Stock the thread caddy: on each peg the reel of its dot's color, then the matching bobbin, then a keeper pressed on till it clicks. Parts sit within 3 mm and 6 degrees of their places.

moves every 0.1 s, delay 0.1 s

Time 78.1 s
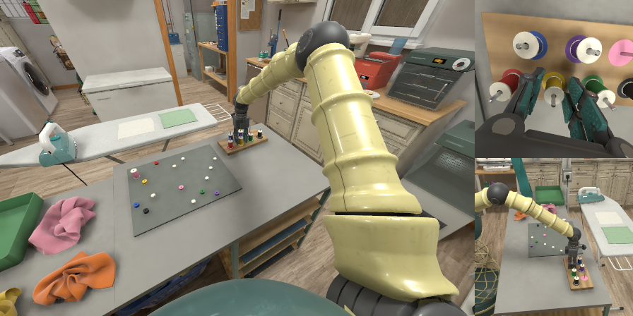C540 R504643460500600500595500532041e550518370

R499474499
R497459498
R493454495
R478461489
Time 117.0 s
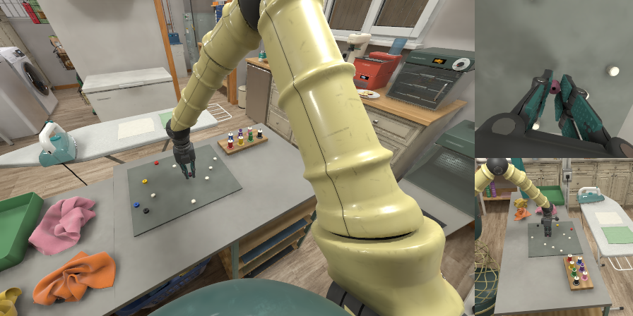C540 R449639393500600500595500532015e521493350

R533488544
R533488544
R534488543
R534487543
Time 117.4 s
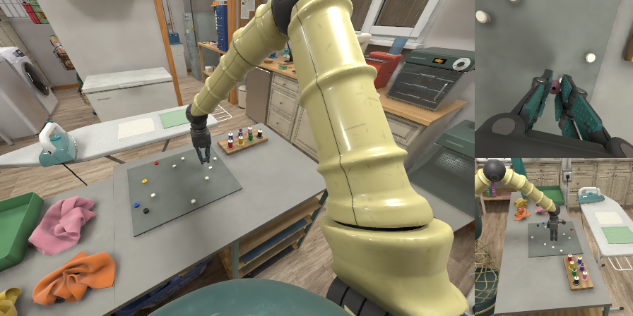C540 R463634412500600500595500532015e535496355

R533488543e529511512
R533487544
R533488544
R533487543
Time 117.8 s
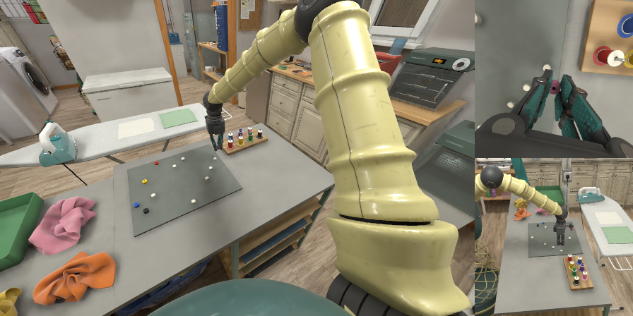C540 R478628431500600500595500532015e546501360

R533488542
R534488544e519516511
R534490545
R534492544
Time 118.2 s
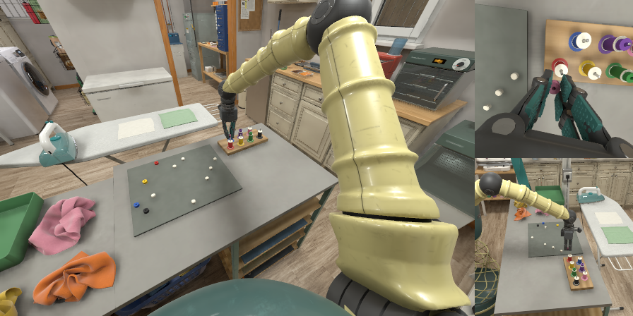C540 R492623451500600500595500532015e554509365

R533493543
R533495544
R534497544
R533500543e504532515
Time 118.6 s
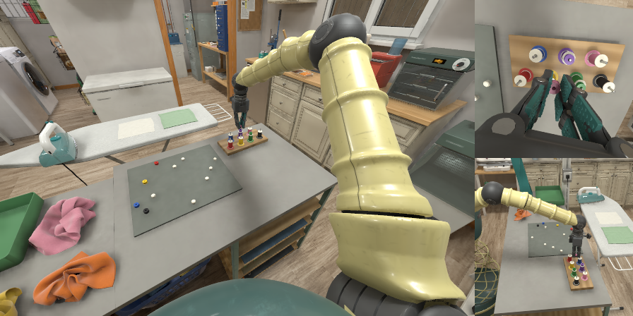C540 R507621470500600500595501532015e557519371

R529500539
R521500528
R512499517
R506499508
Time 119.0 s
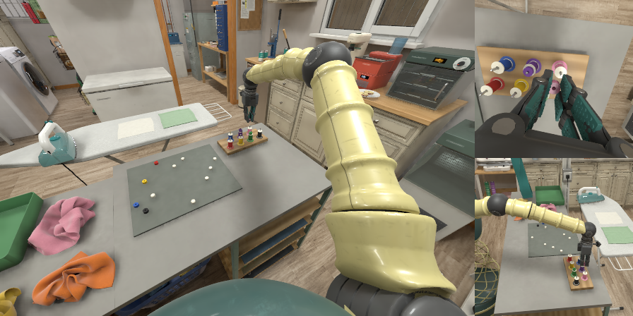C540 R518621484500600499595501532015e557530375

R502499504
hold
R499500500
hold
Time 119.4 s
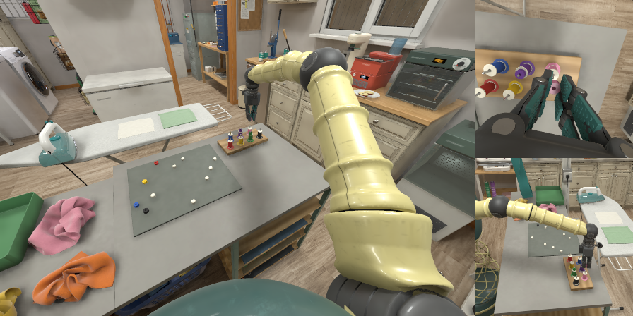C540 R519621486500600500595500532015e557531376

hold
hold
hold
R500509499
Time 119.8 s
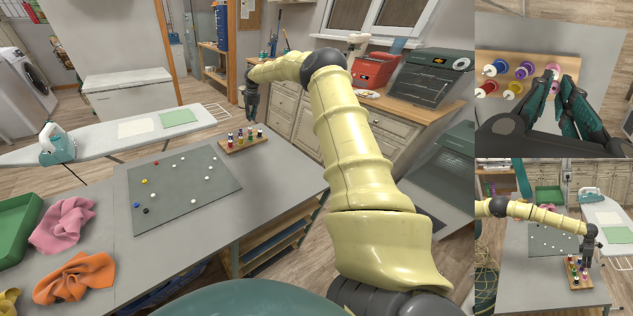C540 R519621486500600500595500532015e557531376

R499517498
R499520498
R499517499
R499512499
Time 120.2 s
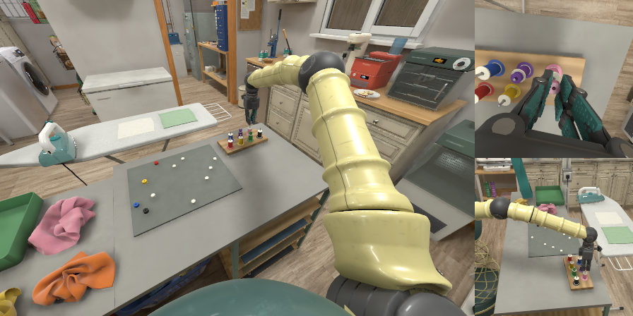C540 R519628486500600500595500532015e556533377

R499509500
R500510500
R500512499
R500509499
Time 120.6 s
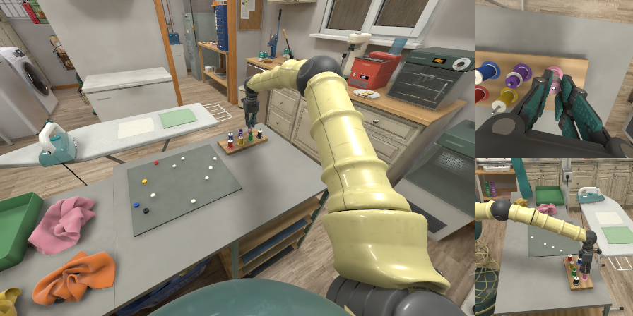C540 R519633486500600500595500532015e556536378

R500505500
hold
hold
hold
R499500500500500500518
